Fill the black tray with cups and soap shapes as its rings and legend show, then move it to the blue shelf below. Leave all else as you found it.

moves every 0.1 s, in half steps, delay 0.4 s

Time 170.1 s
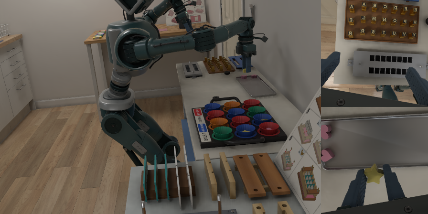C521 R591620648501600501519500402029e538568598 L540587760538592494484500401110e479569819

R439502411
R441500412
R441500412
R441500412
R441500412
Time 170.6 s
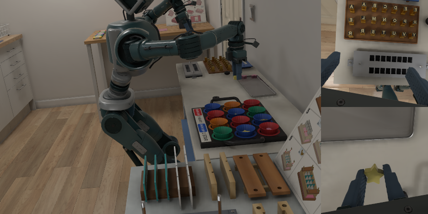C521 R575620623501600500519500402029e522568574 L540587760538592494484500401110e479569819

R441500412
R441500412
R441500412
R441504412
R444512415
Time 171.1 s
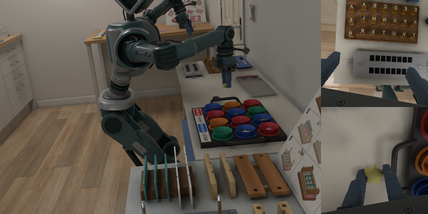C521 R558620599501600500519500402029e499572558 L540587760538592494484500401110e479569819

R449520424
R466530450
R483536474
R494524491
R498508498
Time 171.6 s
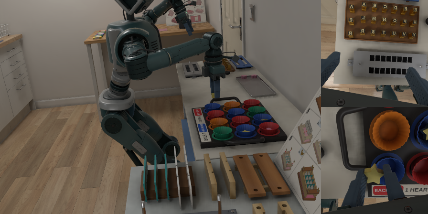C521 R543622576501600500519500402029e475576551 L540587760538592494484500401110e479569819

hold
hold
hold
hold
hold
R502500502
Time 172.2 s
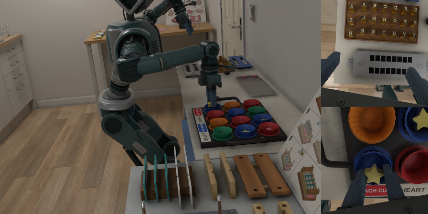C521 R539627570500600500519500402029e467577550 L540587760538592494484500401110e479569819

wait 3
R500498500500500500506
R502494502
R507486514
R516478532500502500500
R531482558500506500500
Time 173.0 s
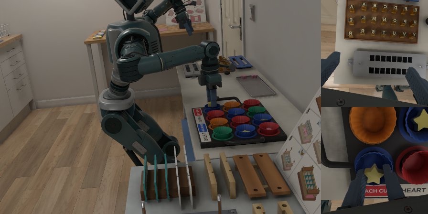C521 R539627570500600500519500402030e467577550 L540587760538592494484500401110e479569819

R543490577500510500500
R547496588500512500500e581482511 Le498500500
R548498590500512500500
R550498590500512500500
R550502592502512500500
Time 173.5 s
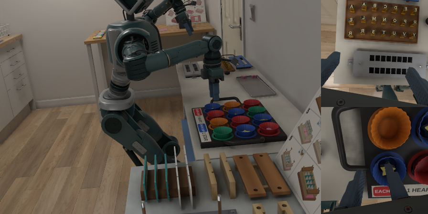C521 R544623580501600500516500401035e473576551 L540587760538592494484500401110e479569819

R548502592502512500500
R548500590500514500500
R550498592500514500500e583482550
R550500592502512500500
R548500590500512498500
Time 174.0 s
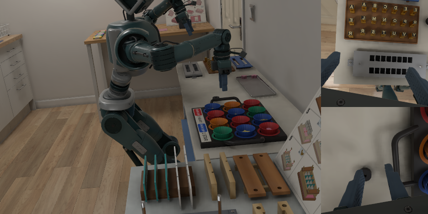C521 R558623605500600500505500400035e497572557 L540587760538592494484500401110e479569819

R548500590500512498500
R550500592500512500500
R550500592502512500500
R548500592502512500500
R548498590500512498500e549490586
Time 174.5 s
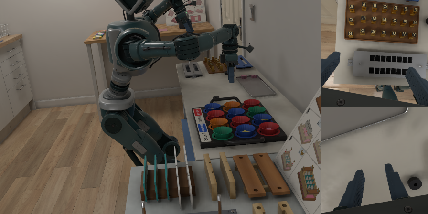C521 R571623629500600500493500400035e520569572 L540587760538592494484500401110e479569819

R548500590500512498500
R550502590500512498500
R549512588500512500500
R544522581500512500500
R531532558500508500500
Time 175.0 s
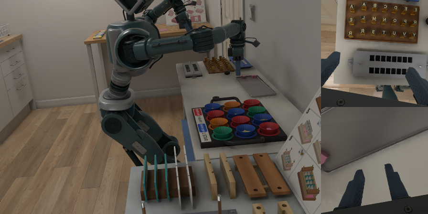C521 R584623655500600500481500402035e536568594 L540587760538592494484500401110e479569819

R518538530500504498500
R508526510
hold
R500500500
hold
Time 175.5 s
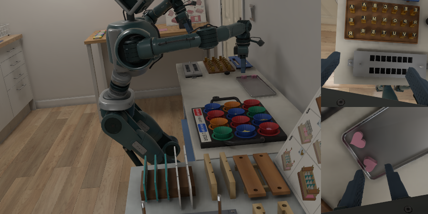C521 R595628675499600500472500404035e544570619 L540587760538592494484500401110e479569819

R500502500500500500497
R502508498500502500500
R502518498500504500497
R502524498
R500524500500500500497
R500514500
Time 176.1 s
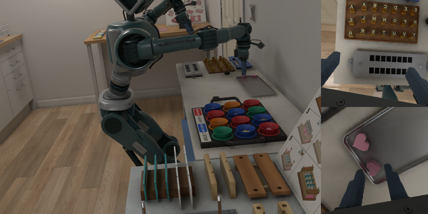C521 R595631675500600500471500404032e544572621 L540587760538592494484500401110e479569819

R500504500500500500497
R500504500
R500504500500500502497
hold
R500504500500500500500
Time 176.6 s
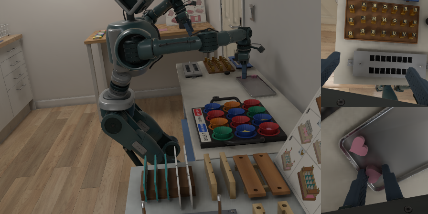C521 R596635675500600500470500405026e544575621 L540587760538592494484500401110e479569819

hold
R500500498
R498480498
R498454491
R493434474
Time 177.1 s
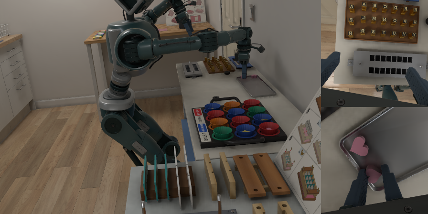C521 R596635675500600500470500405024e544575621 L540587760538592494484500401110e479569819

R488434450500502500500
R481454424
R475476405500502500500
R473492398500504502500
R473498396
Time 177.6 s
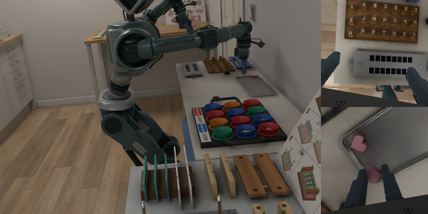C521 R595627673500600500470500405024e544570618 L540587760538592494484500401110e479569819

R473500396500502500500
R473500396500502500500e450494418
R471500398
R473500398500502502500
R473500396498504500500
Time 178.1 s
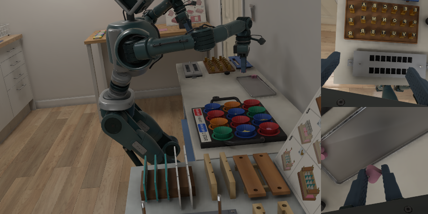C521 R589620648500600500467500406024e536567595 L540587760538592494484500401110e479569819

R473500396
R473500398500502500500
R473500398500502502500
R473500398500504502500
R473500396
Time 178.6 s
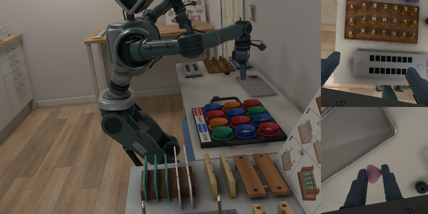C521 R581620620500600500465501406024e522568574 L540587760538592494484500401110e479569819

R473500396500502500500
R473500398500502500500
R473500398
R473502396498504500500e453498482
R473502396e456498485
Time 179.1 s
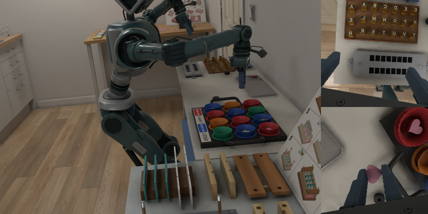C521 R574620592500600501463500407024e506571561 L540587760538592494484500401110e479569819

R474498399500502500500
R473500396500502500500
R473504398
R476510403498504500500
R478520411
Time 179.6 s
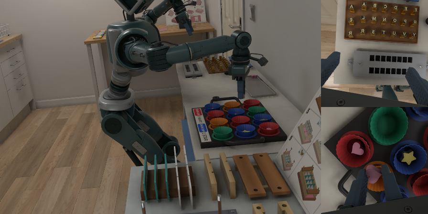C521 R566620563500600500461500408024e492572555 L540587760538592494484500401110e479569819

R484532439500502500500
R493538468
R498524489
hold
hold
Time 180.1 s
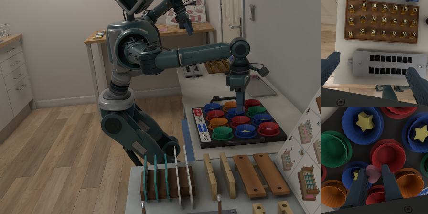C521 R559623537500600500458500409024e487574553 L540587760538592494484500401110e479569819

hold
R502498500500500500511
R502492502
R506482518
R513476535
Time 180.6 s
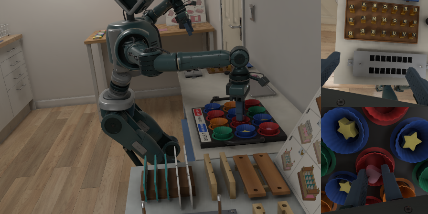C521 R558628533500600501458500409024e486575553 L540587760538592494484500401110e479569819

R523480564498498498500
R532490589497496495500
R536498602497496495500
R535500604499496496500
R535500604499496496500e530488511
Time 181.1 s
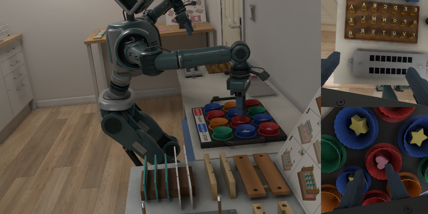C521 R560624538500600500458500409035e487574553 L540587760538592494484500401110e479569819

R537500604499496494500
R537500604499494494500
R537502604499494496500
R537500604499496496500
R538500602499496494500
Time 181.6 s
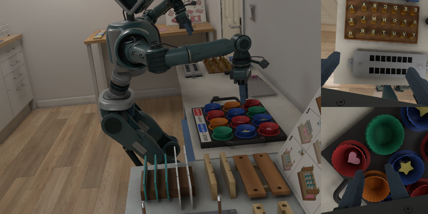C521 R570623566505600498462500408035e492573555 L540587760538592494484500401110e479569819

R538500602499494494500
R537500604499494496500e563488542
R537500604499496496500e560486545
R537500604499496494500e561486552
R536500602499496494500e563496558
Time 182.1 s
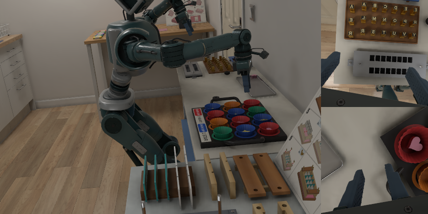C521 R580623594511599497466501406035e506571561 L540587760538592494484500401110e479569819

R538498602497496493500e562498564
R537500604497496493500e560494572
R537500604499494494500
R537500604499494494500
R537502604499496496500
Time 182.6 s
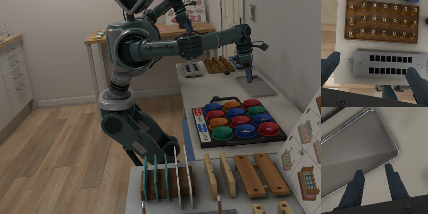C521 R590623622515599496470500405035e523569575 L540587760538592494484500401110e479569819

R537500604499496496500
R538502602499494494500
R536510602499494494500
R533520595499496494500
R524532569499498496500
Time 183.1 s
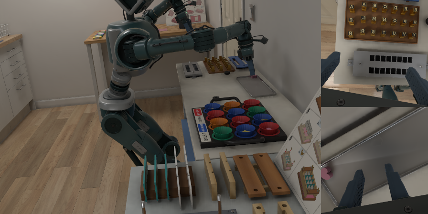C521 R600623651520598495474500403035e537568596 L540587760538592494484500401110e479569819

R516538538499498496500
R507526516
hold
R500500500
hold
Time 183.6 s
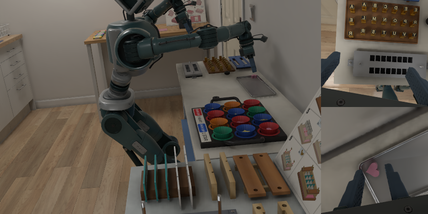C521 R608628674524597494478499402035e544571621 L540587760538592494484500401110e479569819

R500502498500500500497
R499508496500496500500
R499516496502494500497
R501522496
R500522498500498500497
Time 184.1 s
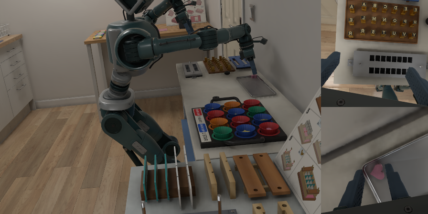C521 R609631675526596494479500402034e544573623 L540587760538592494484500401110e479569819

R500512500
R500506502500500500497
hold
R498506500500500502497
hold
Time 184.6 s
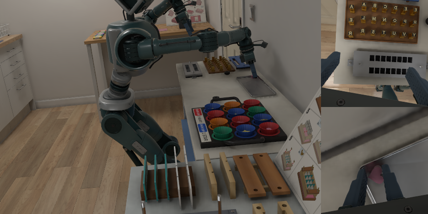C521 R609635674526596496482500402026e544575622 L540587760538592494484500401110e479569819

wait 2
R498502500
R498482500
R497458495
R488438479
R476436458
R465452435
R456474419
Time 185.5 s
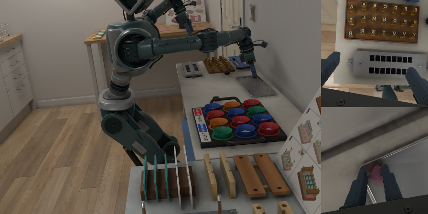C521 R609633674525597496482500402024e544574622 L540587760538592494484500401110e479569819

R450490410
R448498409
R448502409
R450502410e448496415
R450502410e443498421
